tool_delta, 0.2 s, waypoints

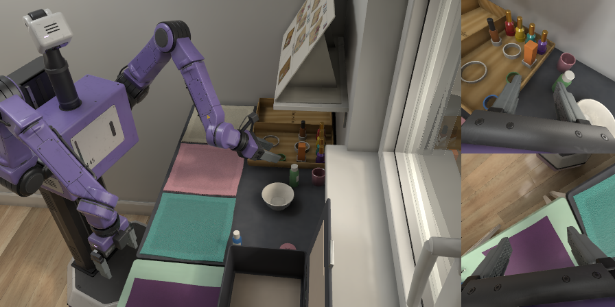R -355 940 689, 0 100 0, 49 0 87, 94. L 70 960 1099, 76 60 24, 30 0 -95, 56. Base. Camera 1829, -5 66 75, 100 7 0

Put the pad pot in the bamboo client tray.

R500500500 L493556482502496499500 B500500500
